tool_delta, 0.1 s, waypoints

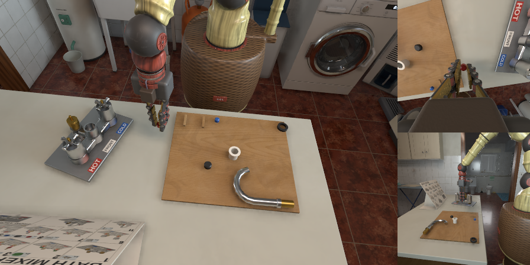R -88 561 459, 2 100 1, -97 1 24, 14. Camera 686, 4 80 60, 100 -5 0

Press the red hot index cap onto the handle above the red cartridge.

R567607467499501499492
